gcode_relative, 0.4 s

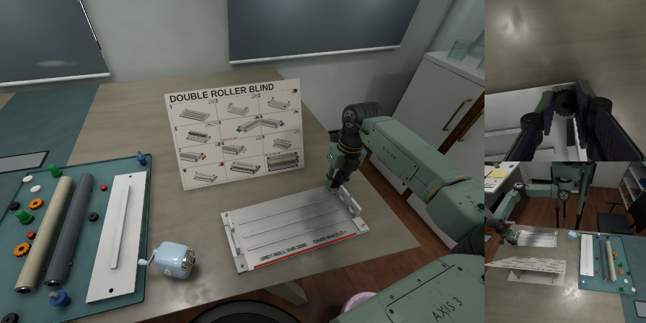R 722 -272 782, 0 0 -100, 18 -98 0, 21. Base. Head 2 45. Camera 238 3 1346, 71 2 -70, 3 -100 0

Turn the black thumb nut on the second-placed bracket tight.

G91 G1 X0.2 Y-0.5 Z-0.1 A0.0 B0.0 C15.9 S36.2
